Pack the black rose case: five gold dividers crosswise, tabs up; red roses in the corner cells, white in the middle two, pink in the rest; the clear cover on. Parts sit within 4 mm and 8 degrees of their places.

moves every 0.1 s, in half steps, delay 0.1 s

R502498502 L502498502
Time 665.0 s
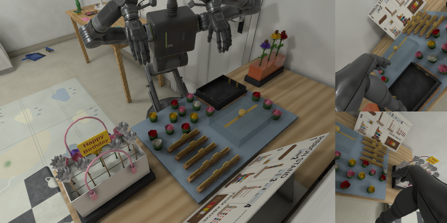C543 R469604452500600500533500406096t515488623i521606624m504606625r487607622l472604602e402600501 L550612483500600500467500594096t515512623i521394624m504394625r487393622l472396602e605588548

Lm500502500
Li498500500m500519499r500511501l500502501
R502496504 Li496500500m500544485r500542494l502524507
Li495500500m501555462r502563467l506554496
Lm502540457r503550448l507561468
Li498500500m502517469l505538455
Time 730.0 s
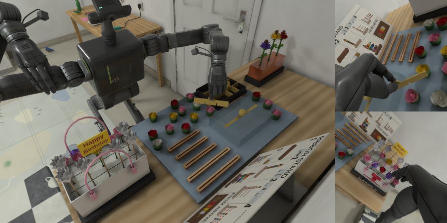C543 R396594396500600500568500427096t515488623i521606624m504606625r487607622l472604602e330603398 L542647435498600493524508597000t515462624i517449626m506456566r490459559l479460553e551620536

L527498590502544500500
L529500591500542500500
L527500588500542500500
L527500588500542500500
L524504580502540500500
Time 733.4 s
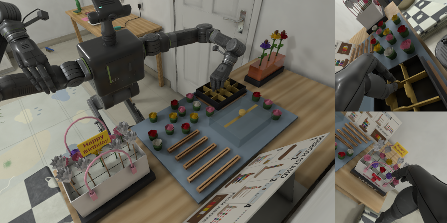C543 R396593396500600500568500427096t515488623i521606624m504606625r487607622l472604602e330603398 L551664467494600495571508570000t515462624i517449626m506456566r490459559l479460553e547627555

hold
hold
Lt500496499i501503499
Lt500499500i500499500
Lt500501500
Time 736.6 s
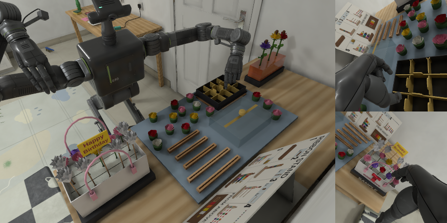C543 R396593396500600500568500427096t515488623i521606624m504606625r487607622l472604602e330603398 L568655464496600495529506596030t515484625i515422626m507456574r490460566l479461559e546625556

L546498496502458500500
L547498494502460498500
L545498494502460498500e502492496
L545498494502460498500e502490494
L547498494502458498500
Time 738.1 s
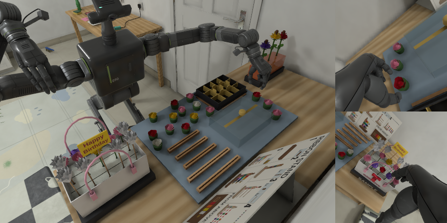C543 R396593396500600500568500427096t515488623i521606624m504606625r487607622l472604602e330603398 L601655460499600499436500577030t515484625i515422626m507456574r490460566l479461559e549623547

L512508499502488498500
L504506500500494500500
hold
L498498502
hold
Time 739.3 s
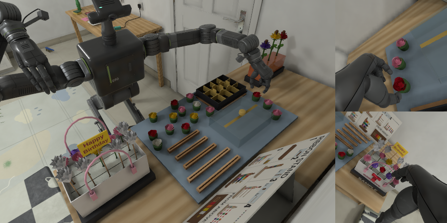C543 R396593396500600500568500427096t515488623i521606624m504606625r487607622l472604602e330603398 L603663459500600500428500570029t515484625i515423626m507456574r490460566l479461559e550625545

L498524500t500494500i500505500
Lt500495500i500506500
Lt500496500i500506500
L500498502t500496500i500506500
Lt500499500i500503500
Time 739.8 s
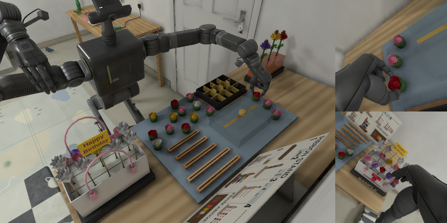C543 R396593396500600500568500427096t515488623i521606624m504606625r487607622l472604602e330603398 L603666458500600500428500570018t515477625i515431626m507456574r490460566l479461559e550624545

Lt500496499i500504499m500500499r500500499l500500499
Lm500500497r500500497l500500498
Lt500494499i500505499
Lt500495499m500500497r500500497l500500498
Lm500500498r500499498l500499498
L498490500
L498476500
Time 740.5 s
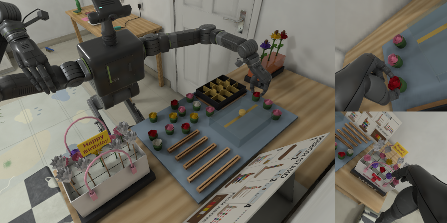C543 R396593396500600500568500427096t515488623i521606624m504606625r487607622l472604602e330603398 L603666459500600500428500570016t515476624i515432626m507456570r490459562l479460556e550624545

L498454502500502498500
L496436504500504498500
L491430507500510500500
L485440515500520500500
L478456522500530500500
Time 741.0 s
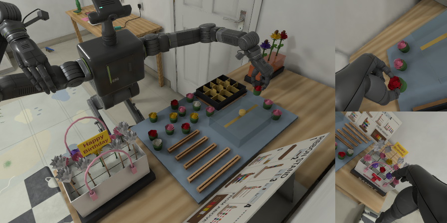C543 R396593396500600500568500427096t515488623i521606624m504606625r487607622l472604602e330603398 L602654459500600500432500573016t515475624i515432626m507456570r491459562l479460556e550622546

L474470528500536500500
L472478528500538500500
L471486530500540500500
L471492530500540500500
L471494530500540500500
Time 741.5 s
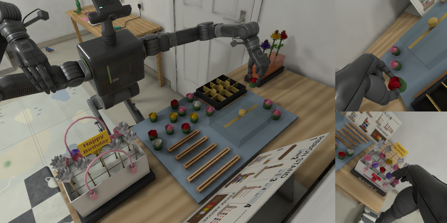C543 R396593396500600500568500427096t515488623i521606624m504606625r487607622l472604602e330603398 L596648466501600500457501590016t515475624i515432626m507456570r491459562l479460556e548622552

L472496528500540500500
L471498530500540502500
L472500528500540502500
L472500528500540500500
L476500524500536500500
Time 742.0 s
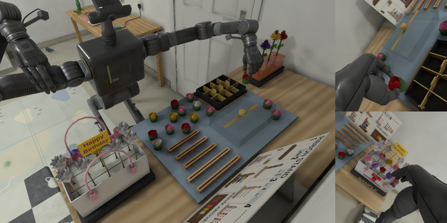C543 R396593396500600500568500427096t515488623i521606624m504606625r487607622l472604602e330603398 L590648472500600499487501599016t515475624i515432626m507456570r491459562l479460556e546623556

L480502520502530500500
L485504517502522502500
L487504511500514500500
L493502507500508500500
L496500504
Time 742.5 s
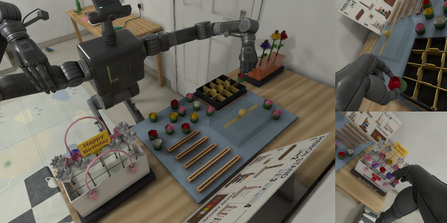C543 R396593396500600500568500427096t515488623i521606624m504606625r487607622l472604602e330603398 L585649477501600500511500599016t515475624i515432626m507456570r491459562l479460556e545624558

hold
hold
hold
L496508498
L496522496
L496540496
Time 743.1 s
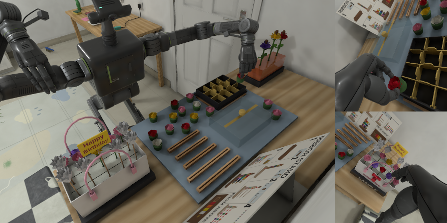C543 R396593396500600500568500427096t515488623i521606624m504606625r487607622l472604602e330603398 L585650477500600500512500599015t515475624i515432626m507456570r491459562l479460556e545624558

L496548496
L496548498
L498542498
L500532500
L500522500t500497499m500500499
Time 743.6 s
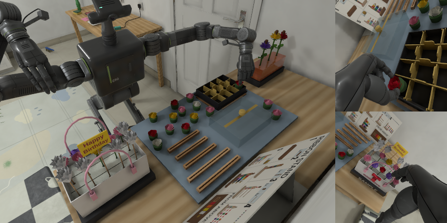C543 R396593396500600500568500427096t515488623i521606624m504606625r487607622l472604602e330603398 L584661477500600500512500599015t515475624i515433626m507456570r491459562l479460556e544626560

Lt500499500i500501500m500500499
L498502500t500501500i500499500m500500501
Lt500501500i500498500m500500501
Lt500502500i500498500
Lt500503500i500497500
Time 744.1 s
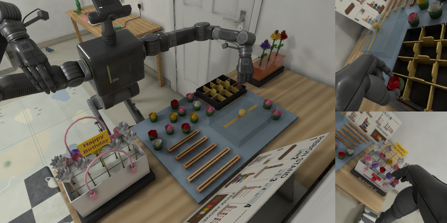C543 R396593396500600500568500427096t515488623i521606624m504606625r487607622l472604602e330603398 L584664477500600500512500599018t515477624i515431626m507456570r491459562l479460556e544626561

Lt500506500i500494500r500500501l500500501
Lt500505500m500500502r500500502l500500502
Lt500502500m500500503
Lr499500502
Lm499500502l500501501
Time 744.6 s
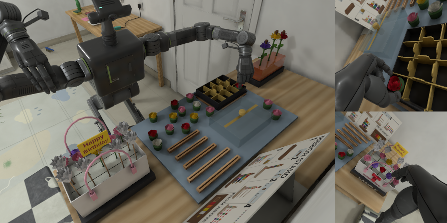C543 R396593396500600500568500427096t515488623i521606624m504606625r487607622l472604602e330603398 L584664477500600500512500599026t515482624i515425626m507456572r491459564l479460558e544626561

Lr500500502
Lr500501501
Ll501500501
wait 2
L498486502
L498470500
L498448500e504486494
L500432500
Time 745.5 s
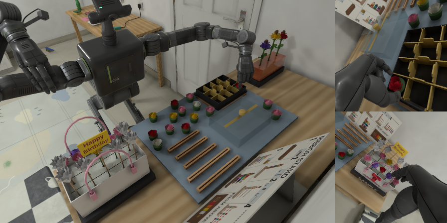C543 R396593396500600500568500427096t515488623i521606624m504606625r487607622l472604602e330603398 L584662477500600500512500599026t515481624i515424626m506456574r490460566l479461559e544626560

L500430500
L498440500
L498454500
L500468500
L498484500
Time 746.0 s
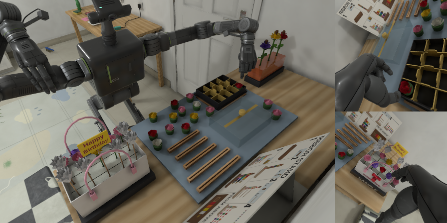C543 R396593396500600500568500427096t515488623i521606624m504606625r487607622l472604602e330603398 L584647477500600500512500599026t515481624i515424626m506456574r490460566l479461559e545623558

L498492500
hold
hold
hold
L488500503
L471500506
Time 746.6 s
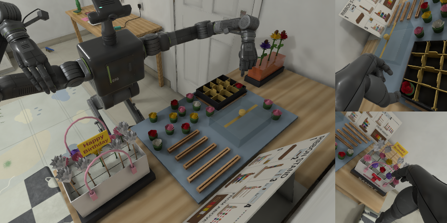C543 R396593396500600500568500427096t515488623i521606624m504606625r487607622l472604602e330603398 L584645477500600500512500599026t515481624i515424626m506456574r490460566l479461559e546623557

L451498512
L434496517
L420498520
L416498519
L424498518
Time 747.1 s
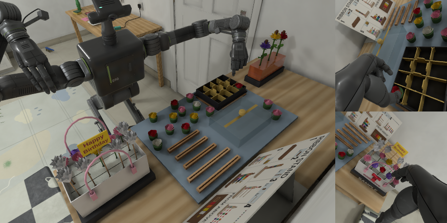C543 R396593396500600500568500427096t515488623i521606624m504606625r487607622l472604602e330603398 L570646480501600500512500599026t515481624i515424626m506456574r490460566l479461559e540624568

L441498515
L457500511
L473498506
L486498501
hold
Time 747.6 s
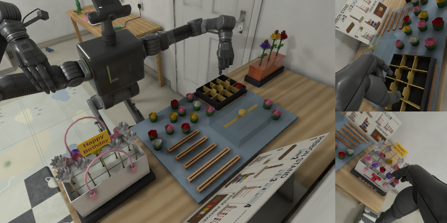C543 R396593396500600500568500427096t515488623i521606624m504606625r487607622l472604602e330603398 L558645483501600500512500599026t515481624i515424626m506456574r490460566l479461559e537625573

hold
hold
B500503500
B499513501
B497528502
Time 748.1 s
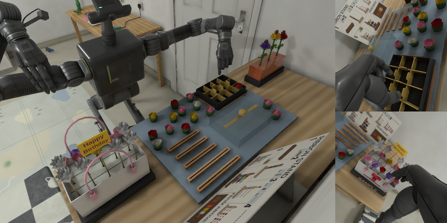C543 R396594396500600500568500427096t515488623i521606624m504606625r487607622l472604602e330603399 L558645483500600500512500599026t515481624i515424626m506456574r490460566l479461559e537625573

L507502507 B495542503
B494552504
B494558504
B494559504
B494555504
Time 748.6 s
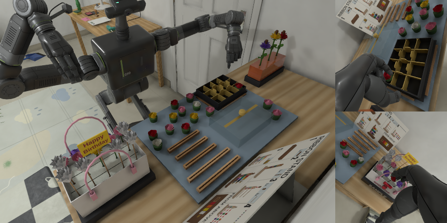C543 R417593414500600499569500428096t515488623i521606624m504606625r487607622l472604602e352603417 L578646503500600500511500599026t515481624i515424626m506456574r490460566l479461559e557625594

B495548504
B496537503
B498524502
hold
hold
